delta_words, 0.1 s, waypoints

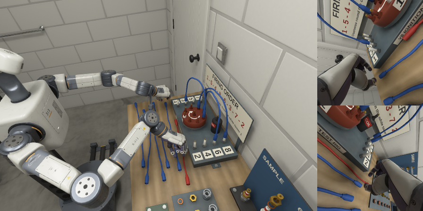R 26 683 414, 7 91 -42, 100 -6 4, 13, tips 15 27 125, 15 67 125, 7 43 74, -10 40 66, -21 39 60. L -31 684 817, -1 86 50, -98 8 -16, 14, tips 16 -26 124, 15 -67 125, 7 -43 74, -10 -40 66, -22 -39 60. Base. Camera 1580, -7 67 74, 100 10 0

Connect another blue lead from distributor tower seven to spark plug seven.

R left 4 down 18 near 5 tipnear 7 ccw 4 tipleft 3 open 1t499500499i500500500m500500499r500500500l500500500 L left 2 down 16 tipaway 6 cw 4 tipleft 5 open 1t501501500i500501500m500500500r500499499l500500500 B500499500
